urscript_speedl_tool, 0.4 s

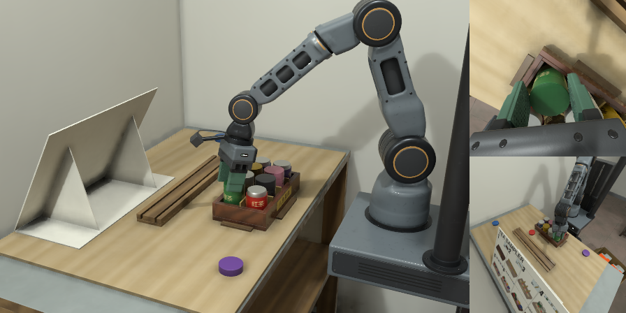R -13 540 1167, -20 98 -7, -35 0 94, 51. Base. Camera 1444, 0 38 93, 100 0 0

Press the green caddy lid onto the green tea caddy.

speedl(in_tool([-0.001, 0.002, 0.001, 0.00, 0.00, 0.00]), a=5)
rq_move(76)
set_base([0.000, 0.000, 0.000])
